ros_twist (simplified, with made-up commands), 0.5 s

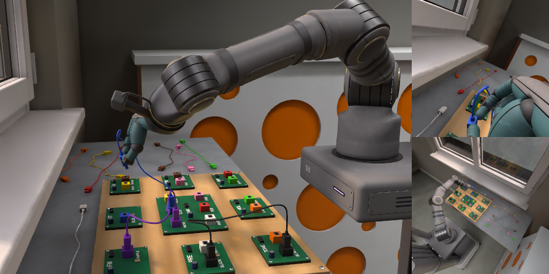R 586 156 932, 44 -20 -88, -1 -98 22, 4, tips 15 25 92, 16 46 92, 5 38 53. Base. Camera 582 909 1133, -17 -96 -22, -98 18 -1

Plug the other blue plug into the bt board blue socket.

twist: {linear: {x: -0.001, y: 0.002, z: -0.097}, angular: {x: 0.18, y: -0.34, z: -0.24}}
gripper: {position: 0.000}
thumb: {thumb_x: 0.000, thumb_y: 0.000, thumb_z: 0.000}
index: {index_x: 0.000, index_y: 0.000, index_z: 0.000}
middle: {middle_x: 0.000, middle_y: 0.000, middle_z: 0.000}
cmd_vel: {linear: {x: 0.000, y: 0.000}, angular: {z: 0.000}}
